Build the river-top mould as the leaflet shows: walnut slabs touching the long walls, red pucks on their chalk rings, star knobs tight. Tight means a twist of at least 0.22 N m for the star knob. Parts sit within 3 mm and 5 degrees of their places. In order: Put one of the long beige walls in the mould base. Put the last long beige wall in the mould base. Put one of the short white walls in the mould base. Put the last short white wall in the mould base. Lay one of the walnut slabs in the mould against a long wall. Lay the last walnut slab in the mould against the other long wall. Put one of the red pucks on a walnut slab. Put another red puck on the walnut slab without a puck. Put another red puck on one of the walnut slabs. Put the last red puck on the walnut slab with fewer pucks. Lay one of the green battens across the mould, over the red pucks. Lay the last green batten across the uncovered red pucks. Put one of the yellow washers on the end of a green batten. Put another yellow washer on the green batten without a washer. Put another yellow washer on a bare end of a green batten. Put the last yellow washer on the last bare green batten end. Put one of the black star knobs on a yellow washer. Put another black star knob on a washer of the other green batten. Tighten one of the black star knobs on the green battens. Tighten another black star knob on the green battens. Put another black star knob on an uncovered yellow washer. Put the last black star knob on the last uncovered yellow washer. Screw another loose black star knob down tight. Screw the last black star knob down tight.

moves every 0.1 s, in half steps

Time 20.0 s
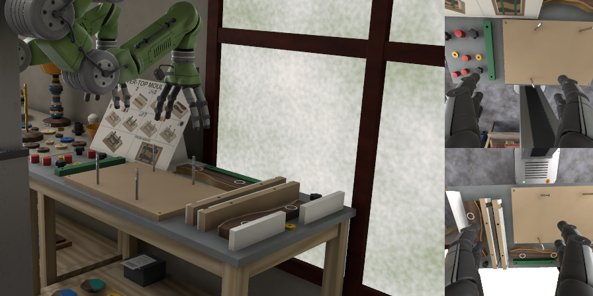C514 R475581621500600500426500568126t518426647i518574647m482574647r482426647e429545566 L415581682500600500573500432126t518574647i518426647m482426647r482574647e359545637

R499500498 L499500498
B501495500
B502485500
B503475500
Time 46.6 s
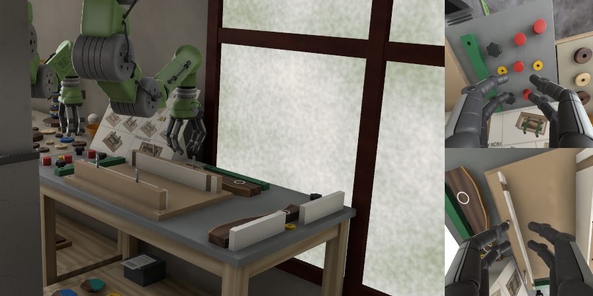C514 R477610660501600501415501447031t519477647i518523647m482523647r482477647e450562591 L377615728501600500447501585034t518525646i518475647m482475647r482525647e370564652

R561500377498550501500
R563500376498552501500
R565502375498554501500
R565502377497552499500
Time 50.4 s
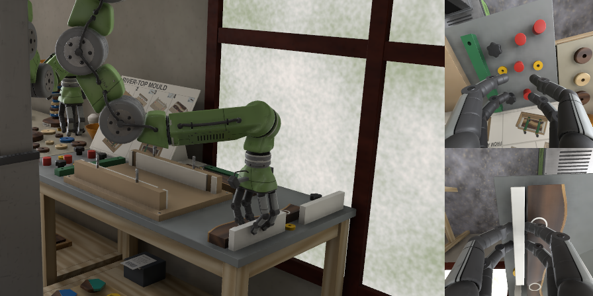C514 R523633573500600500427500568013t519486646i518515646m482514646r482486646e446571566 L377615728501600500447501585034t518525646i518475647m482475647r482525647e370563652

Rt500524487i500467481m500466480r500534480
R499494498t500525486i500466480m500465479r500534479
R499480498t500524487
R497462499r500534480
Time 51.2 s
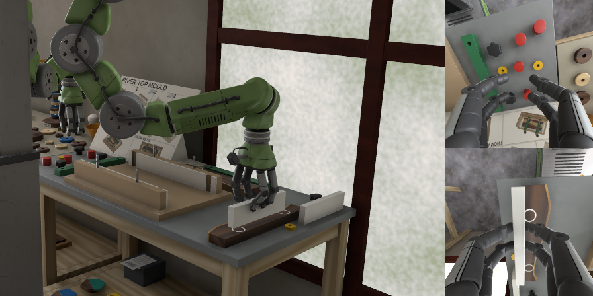C514 R522619577500600500427500568012t519487645i518514645m482514646r482487645e446568567 L377615728501600500447501585034t518525646i518475647m482475647r482525647e370563652

R472476573
R465484593
R454488608
R443488613
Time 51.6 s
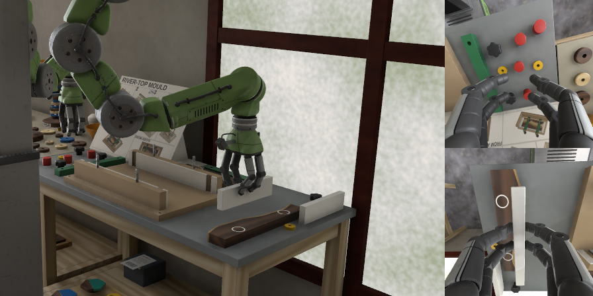C514 R514616597501600499426501568012t519487645i518514645m482514646r482487645e444568567 L377615728500600500447501585034t518525646i518475647m482475647r482525647e370563652

R429486610
R418486604
R407484593
R399484579
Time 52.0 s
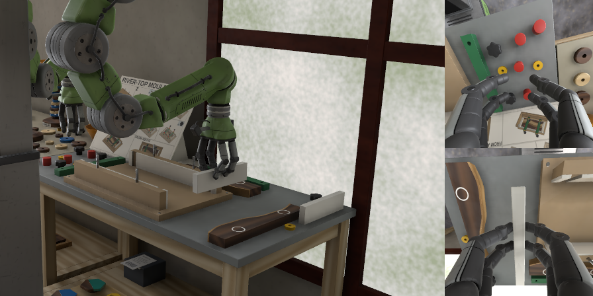C514 R497613617501600499426501568012t519487645i518514645m482514646r482487645e442568567 L377615728500600500447501585034t518525646i518475647m482475647r482525647e370563652

R399486564
R407488552
R423492539
R441498529
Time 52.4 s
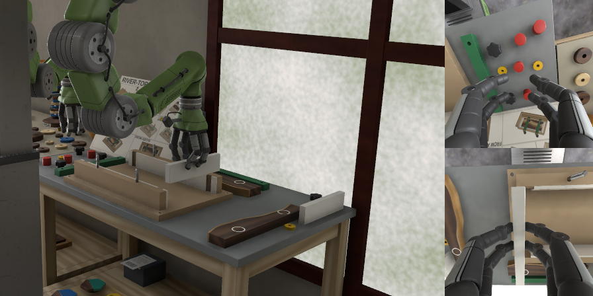C514 R480611628501600499426501568012t519487645i518514645m482514646r482487645e440568565 L376615728501600500447501585034t518525646i518475647m482475647r482525647e370563652

R462508518
R480516509
R492512501
R497504499
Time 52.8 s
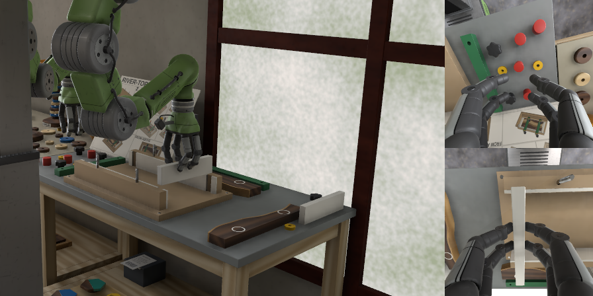C514 R476614630501600500426501568012t519487645i518514645m482514646r482487645e440569564 L377615728501600500447501585034t518525646i518475647m482475647r482525647e370563652

hold
hold
R498500501496500484500
R497504503488500472500
R495508504487500475500
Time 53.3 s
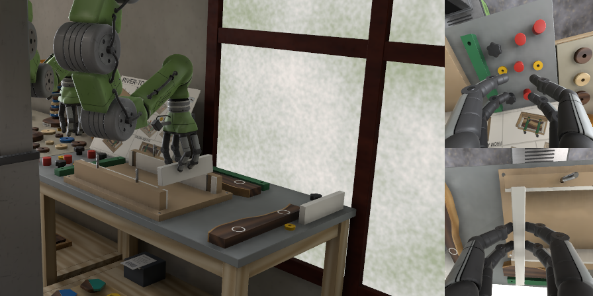C514 R476614630510599496427510567012t519487645i518514645m482514646r482487645e440570564 L377615728501600500447501585034t518525646i518475647m482475647r482525647e370563652

R494510502489500485500
R492508497
R492504490497500499500
R494504492496500502500
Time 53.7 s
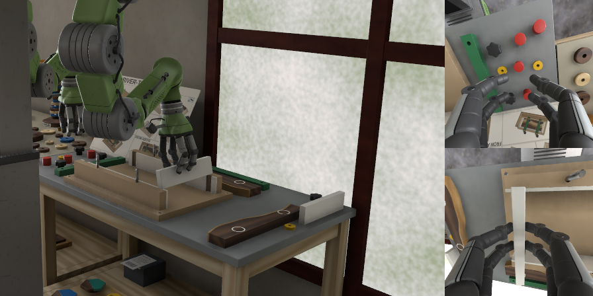C514 R475616630516598491428518567012t519487645i518514645m482514646r482487645e440570564 L377615728501600500447501585034t518525646i518475647m482475647r482525647e370563652

R498504496495500504500
R501504502495500504500
R497502503
R495500504501500502500
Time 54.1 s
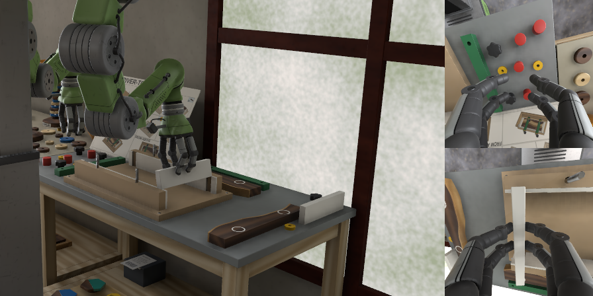C514 R474617630514598487427519566012t519487645i518514645m482514646r482487645e441569566 L377615728501600500447501585034t518525646i518475647m482475647r482525647e370563652

R497500503503500503500
R503500497512500512500
R510504492519498520500
R511510491521500519500
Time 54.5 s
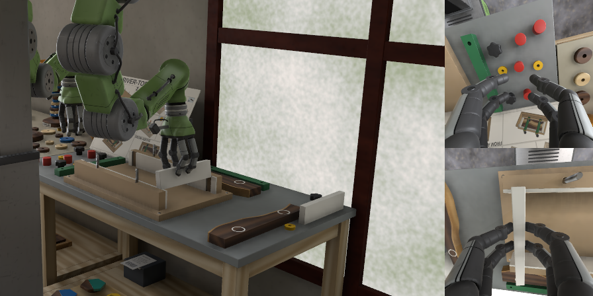C514 R475617630506600494426509567011t519487645i518514645m482514646r482487645e440570565 L377615728501600500447501585034t518525646i518475647m482475647r482525647e370563652

R508512494514500513500
R505508496508500508500t500523488m500465478
hold
hold
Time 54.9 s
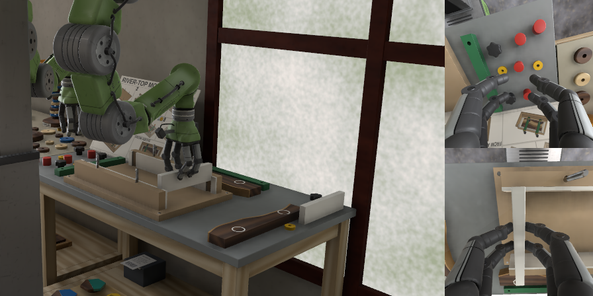C514 R476619630500600501426499567012t519487645i518514645m482514646r482486645e439571563 L377615728501600500447501585034t518525646i518475647m482475647r482525647e370563652

hold
hold
R499510498
R499524498
R500534496
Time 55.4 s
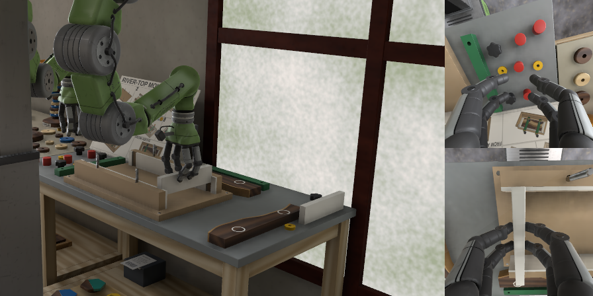C514 R476622630500600501426499567012t519487645i518514645m482514646r482487645e439572563 L377615728501600500447501585034t518525646i518475647m482475647r482525647e370563652

R500536496
R499530498
R499522498t500517492i500473486m500472485r500526486
Rt500506498i500490497m500490497r500510497
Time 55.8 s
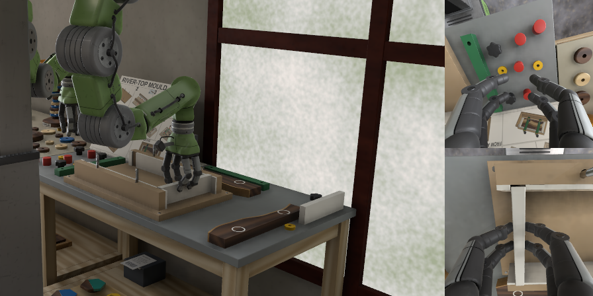C514 R476628630500600501426499567012t519487645i518514645m482514646r482486645e438573562 L377615728501600500447501585034t518525646i518475647m482475647r482525647e370563652

Rt500499500i500501500m500501500r500500501
Rt500499500i500501500m500501500r500499500
R499498498t500499499i500501499m500501499r500499499
R499480498t500498500i500502500m500501500r500498499
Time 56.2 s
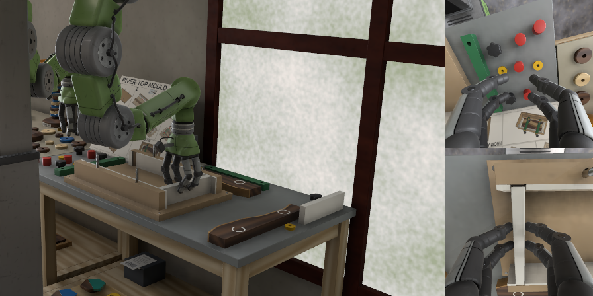C514 R476628629500600501426499567016t519484646i518517646m482516646r482484646e438573562 L377615728501600500447501585034t518525646i518475647m482475647r482525647e370563652

R498460496t500494500i500505500m500506500r500494500
R499450498t500493500i500506500m500507500r500493500
R498454496t500495501i500505501r500495501
R499472498
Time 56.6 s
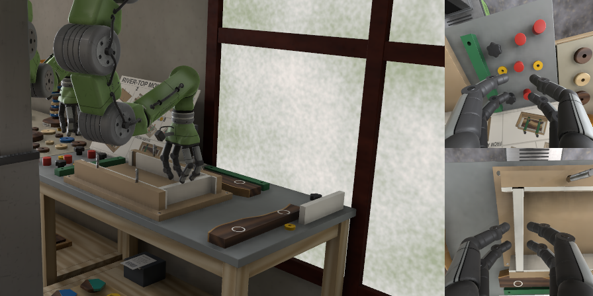C514 R476620629500600501426499567029t519477646i518522646m482522646r482478646e439572562 L377615728501600500447501585034t518525646i518475647m482475647r482525647e370563652

hold
hold
Rm500500501
B500499500
